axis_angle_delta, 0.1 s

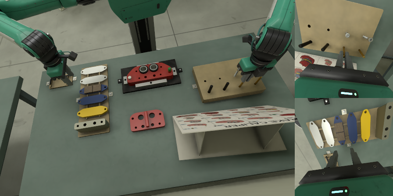R 409 -418 954, 0 0 -100, 99 -12 0, 41. L 624 308 903, 0 0 -100, 12 99 0, 7. Base. Camera 918 -126 1541, -46 2 -89, 25 96 -11

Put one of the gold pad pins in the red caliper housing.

right position: 0.0 0.0 0.0
left position: -0.6 -0.4 2.9; gripper: 0.0
base: 0.0 0.0 0.0
